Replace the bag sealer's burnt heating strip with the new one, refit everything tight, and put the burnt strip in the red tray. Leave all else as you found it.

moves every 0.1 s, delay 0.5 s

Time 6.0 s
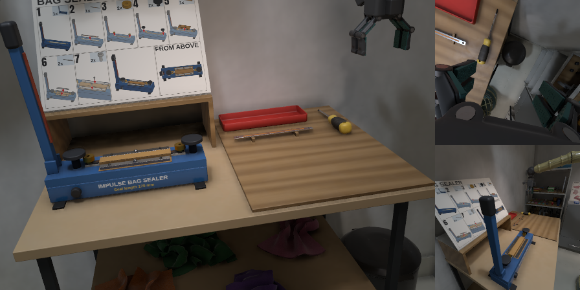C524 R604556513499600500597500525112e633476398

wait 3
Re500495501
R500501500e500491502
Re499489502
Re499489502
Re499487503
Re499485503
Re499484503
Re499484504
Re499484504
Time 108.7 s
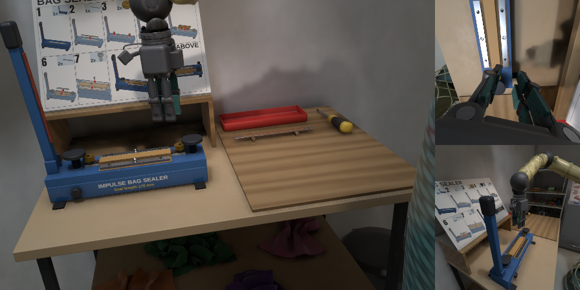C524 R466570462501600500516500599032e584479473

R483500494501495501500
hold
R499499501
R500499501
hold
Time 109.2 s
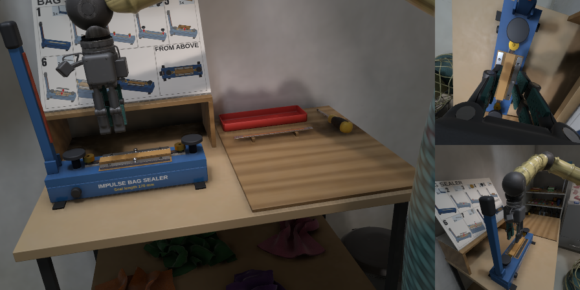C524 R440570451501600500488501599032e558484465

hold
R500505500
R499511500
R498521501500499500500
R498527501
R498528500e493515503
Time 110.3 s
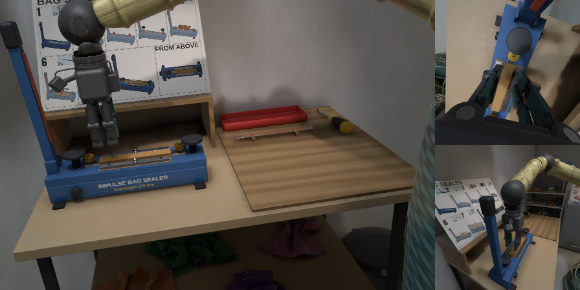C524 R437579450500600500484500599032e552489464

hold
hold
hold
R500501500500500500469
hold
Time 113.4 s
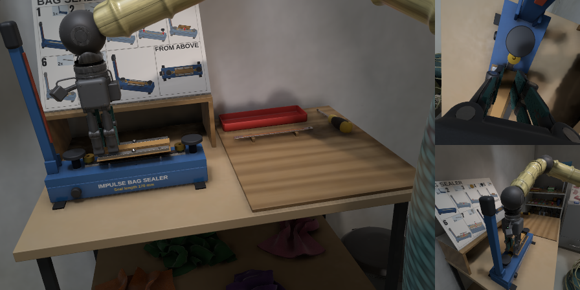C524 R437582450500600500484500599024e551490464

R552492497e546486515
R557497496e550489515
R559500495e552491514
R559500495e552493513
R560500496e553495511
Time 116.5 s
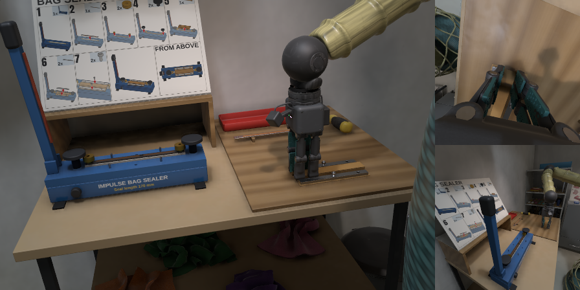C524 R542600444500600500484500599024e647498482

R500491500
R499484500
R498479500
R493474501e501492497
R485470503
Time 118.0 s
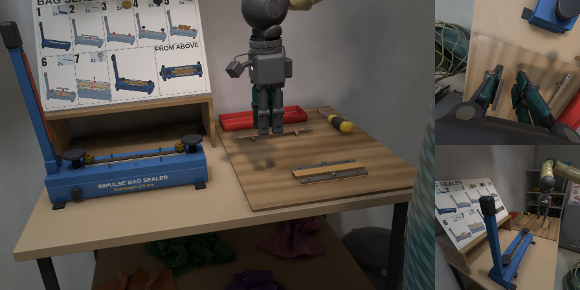C524 R521574448500600500484500599032e633483479

R466502508e469502497
R479501505e481502498
R491500503e492501499
Re498500500
R500500500
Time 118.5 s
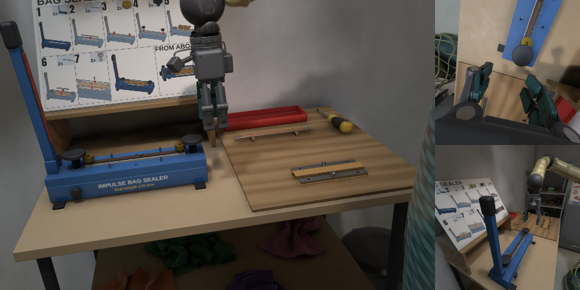C524 R492572455501600499484501599066e605480478

hold
hold
hold
R501504500
R501509500
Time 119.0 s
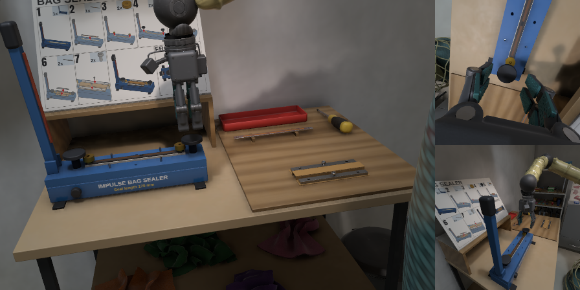C524 R482573457500600500484500599066e595481477

R500516499500500499500
R500520499e494509504
R500520500e496510504
R501517500e497507503
R501510499e498503501
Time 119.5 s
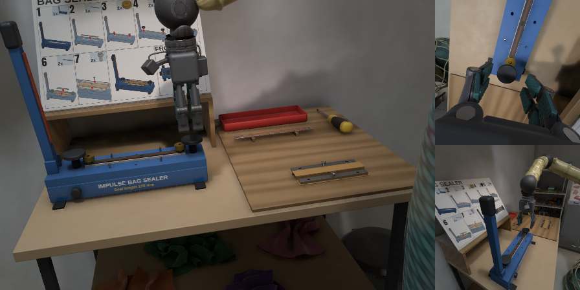C524 R482574457500600500484500599066e595481477

R500505499e499502501
hold
hold
R500500500500500500460
R500500500500500500460
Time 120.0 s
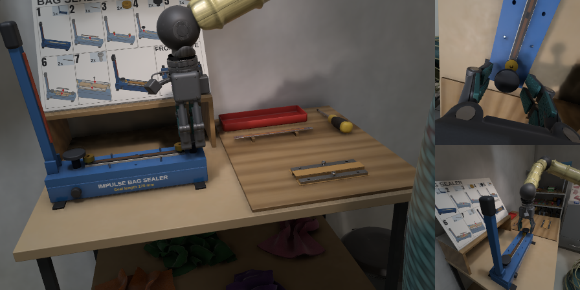C524 R482584457501600500484500599066e593485479

R500500500500500500460
R500500499500500500460
R500500500500500500490
R500500500500500500490
R500500500500500500490
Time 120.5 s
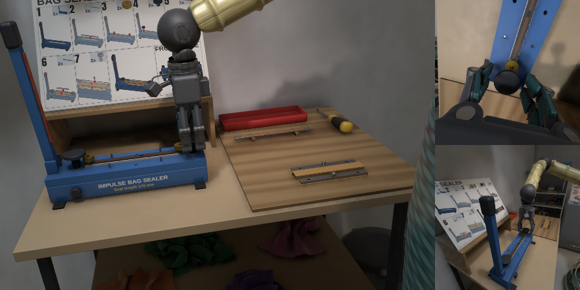C524 R482585457500600500484500599059e593485479

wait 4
R500499500
hold
R500497500
R500495500
R500494500
hold
hold
hold
R500495499
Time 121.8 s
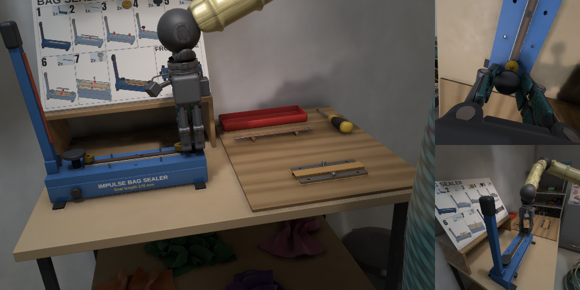C524 R482585457500600500484500599045e593485479

R500490499
R501483499
R505478497e510492498
R516478492e519492499
R528483488e527491499
R539491483e534495501
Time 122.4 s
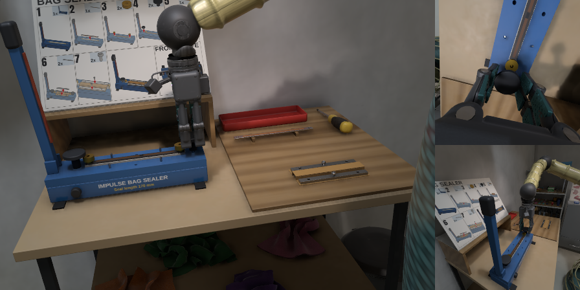C524 R482583457500600500484500599045e593484478

R545502479e538499502
R544516480e533504503
R540526482e526509505
R535535484e520514507
R530538486e513514506
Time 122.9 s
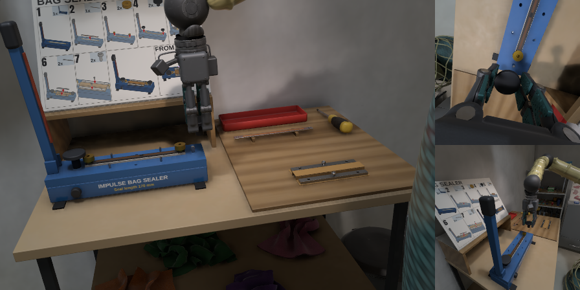C524 R489573454500600500484500599045e602479478

R524534489e509512505
R518527491e505512505
R510520495e501510504
R504515498e497506502
R500510499e496504501
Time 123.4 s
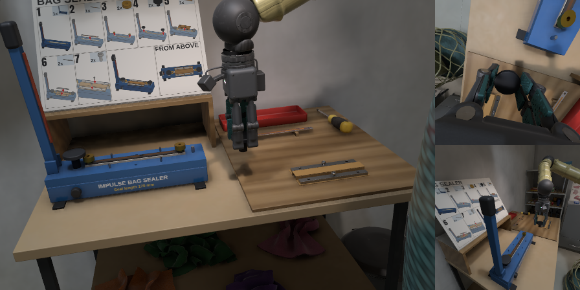C524 R512582444500600500484500599045e619483480

R499505499e498503501
hold
R500502500
hold
hold
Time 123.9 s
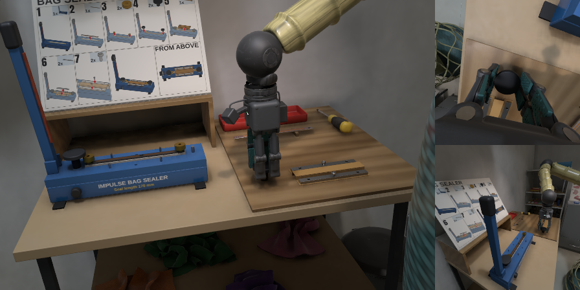C524 R520597441501600500484500599045e621488482

R500502500500500500517
hold
hold
hold
R500497500
R500493500
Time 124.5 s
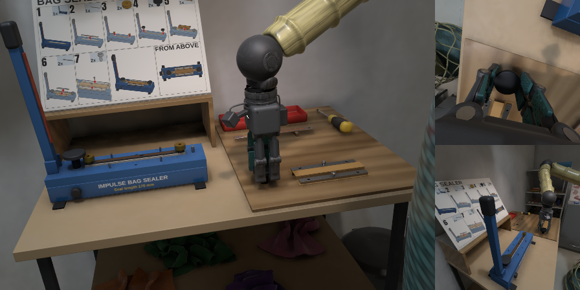C524 R520598440500600500484500599045e620489483

R497486500
R493478500
R484472500e495489496
R473467501500500501500e487488495
R463466502500500502500e479485494
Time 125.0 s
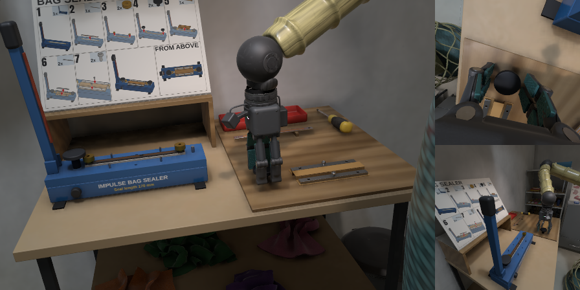C524 R520598441500600500484500599062e621489483

R456465503500500503500e473485493
R452471503500500503504e468488493
R449480503499500503500e463493494
R445489504499500503500e458497494
R443496504500500504500e455502494
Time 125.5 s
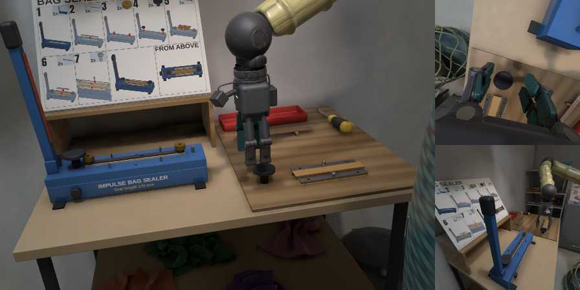C524 R513585441500600500484500599062e618483480

R442501504500500504500e455505494
R441501504500500504500e454508493
R441502504500500504500e455510492
R441503504500500504500e456511491
R441501504500500505500e457512490
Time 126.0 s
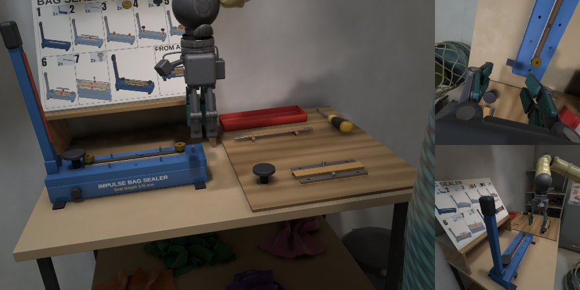C524 R486571443495600499484501599066e599478476

R442502505500500505500e457513488
R443502505500500504500e458515486
R445502504500500504500e459516485
R454502503501500504500e467513487
R468501502501500503500e477509490
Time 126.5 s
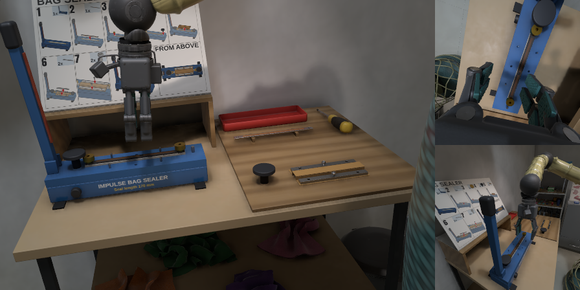C524 R454572445489599498484501599066e573482472

R482500502
hold
hold
hold
R500499500500500501500
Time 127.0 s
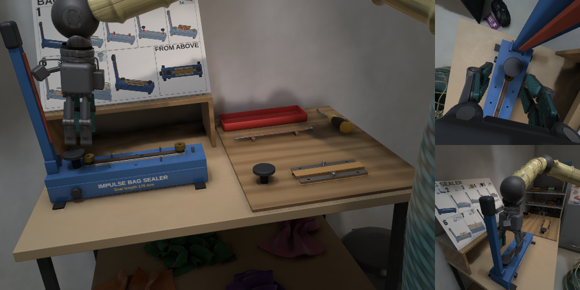C524 R424573447484599497484501599066e550490464

hold
hold
R500505500
R500510500
R499516500500501500500
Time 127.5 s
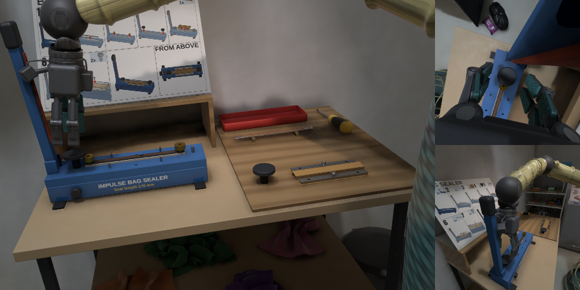C524 R419573447482598497484500599066e547492462

R499520500
R500520500e498511503
R500517501e499511504
R500511501
R500506500
